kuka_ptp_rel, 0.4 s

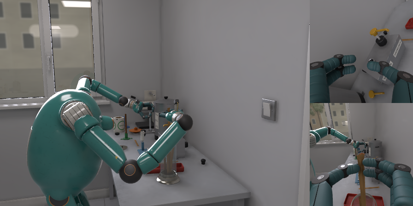R joints 43 37 5 98 121 -78 41, 465 -130 366, 1 100 1, 100 -1 0, 5, tips 0 -12 129, 12 11 130, -12 11 130. L joints 80 112 -94 116 50 15 84, 504 384 272, 82 -47 -33, -54 -45 -71, 21, tips 0 20 129, 12 -18 131, -12 -18 131. Torso joints 473. Base. Camera 79 -1420 614, 23 96 -15, 97 -24 -2

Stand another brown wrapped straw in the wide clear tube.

R: GRIP(0.0)
L: PTP_REL {A1 4.33, A2 0.88, A3 -2.65, A4 2.20, A5 0.82, A6 -17.41, A7 -5.23}
L: GRIP(20.5)
